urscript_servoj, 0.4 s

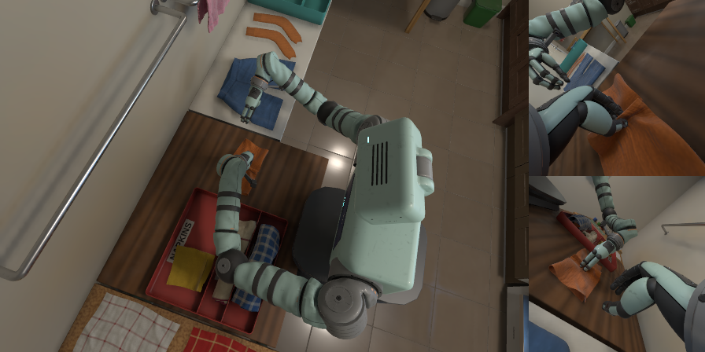R joints 31 39 15 89 137 -122 -23, 486 -300 92, 9 39 -92, 14 91 40, 23, tips 13 22 104, 17 57 105, 3 57 106. L joints 72 14 -62 80 93 -70 -4, 436 -147 13, 0 1 -100, 7 100 1, 0, tips 13 -33 103, 18 -46 104, 3 -46 104. Torso joints 202. Base. Camera 315 278 1024, 4 -38 -92, -95 -31 8
servoj([0.5347, 0.6834, 0.2567, 1.5480, 2.3988, -2.1326, -0.4074]) # right
rq_move(183) # right
set_thumb([0.013, 0.022, 0.104]) # right
set_index([0.017, 0.057, 0.105]) # right
set_middle([0.003, 0.057, 0.106]) # right
servoj([1.2553, 0.2386, -1.0869, 1.4002, 1.6277, -1.2301, -0.0640]) # left
rq_move(254) # left
set_thumb([0.013, -0.033, 0.103]) # left
set_index([0.018, -0.046, 0.104]) # left
set_middle([0.003, -0.046, 0.104]) # left
set_torso([0.202])
set_base([0.000, 0.000, 0.0000])

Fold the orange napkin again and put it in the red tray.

servoj([0.5342, 0.6834, 0.2568, 1.5494, 2.3987, -2.1322, -0.4070]) # right
set_thumb([0.013, 0.021, 0.104]) # right
set_index([0.018, 0.057, 0.105]) # right
set_middle([0.003, 0.057, 0.105]) # right
servoj([1.2801, 0.2510, -1.0791, 1.4254, 1.6483, -1.2509, -0.0317]) # left
rq_move(255) # left
set_thumb([0.014, -0.044, 0.100]) # left
set_index([0.017, -0.040, 0.102]) # left
set_middle([0.004, -0.044, 0.104]) # left
